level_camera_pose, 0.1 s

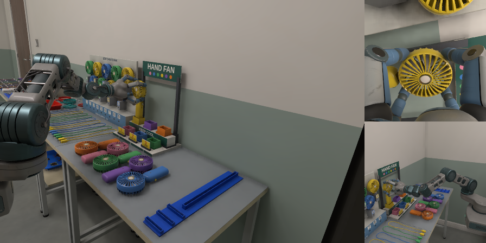R -223 208 1197, 70 3 71, 61 -56 -57, 87, tips 0 -52 157, 52 0 157, 0 54 157, -54 0 157. Base. Camera 464, 2 30 95, 100 -7 0
R444552549570503571561444443087t500500500i500500500m500500500r500500500 B500500500

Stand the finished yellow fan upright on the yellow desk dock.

R445556550570508571562445445073t500534489i450500479m500448479r552500479
